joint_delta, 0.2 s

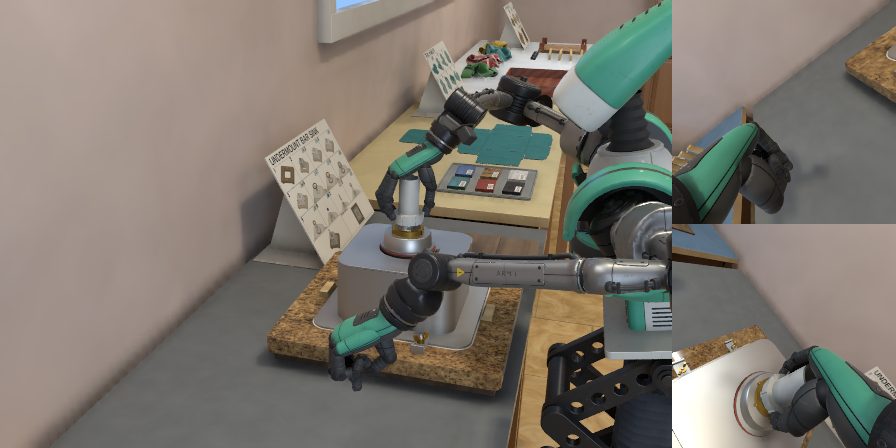R joints 115 43 -84 125 75 -79 64, 446 -25 1011, -1 0 -100, 93 36 -1, 51, tips 10 13 124, 22 78 125, 4 80 125, -13 73 122, -27 75 109. L joints 62 113 -59 130 76 -43 36, 421 415 903, 1 0 -100, -100 -9 -1, 0, tips 22 -44 81, 17 -48 125, 6 -43 75, -10 -40 66, -22 -38 60. Torso joints 190. Base. Camera 168 1329 1513, 28 -89 -36, -95 -30 0

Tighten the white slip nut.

R529431473485471390708485t503503500i499500500m501499500r500500500l500500500 L498499498498498502500500t500500500i500500500m500500500r500500500l499500501 T501 B500500500
